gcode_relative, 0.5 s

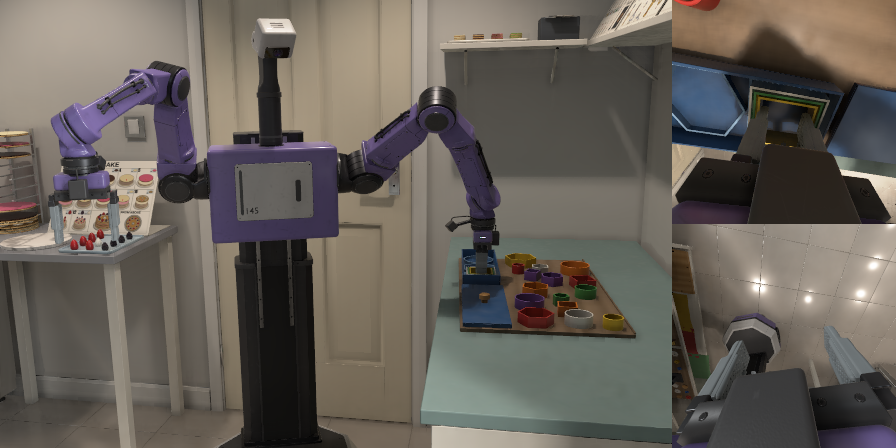R 521 -389 1064, 0 0 -100, 0 -100 0, 94. L 112 568 818, 0 -1 -100, 95 -31 0, 38. Camera 1881 -90 1344, -97 14 -20, 14 99 -2

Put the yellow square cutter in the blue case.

T2 G91 G1 X0.3 Y-0.1 Z-0.5 A0.1 B-0.2 C0.0 S28.1
